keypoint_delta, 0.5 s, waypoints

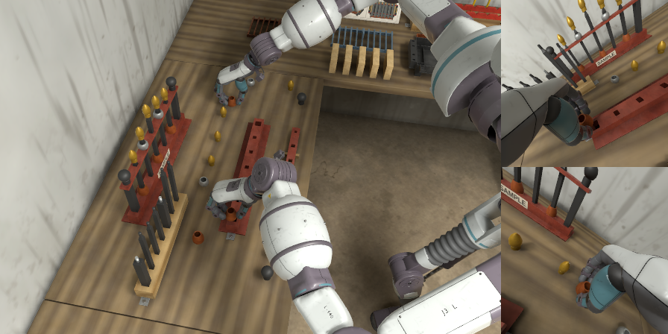R -71 1152 1258, 0 100 0, -98 0 19, 24, tips 22 35 153, 34 80 154, 9 80 154. L -56 1091 729, 0 100 0, 98 0 -19, 25, tips 21 -36 153, 34 -81 154, 9 -81 154. Camera 1172, 0 77 63, 100 0 0

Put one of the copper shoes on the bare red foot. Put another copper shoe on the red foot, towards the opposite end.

R501501501484500501513500496t502519495i499491497m500491497 L518514572485500502514500496t502482495i499508498m500508497
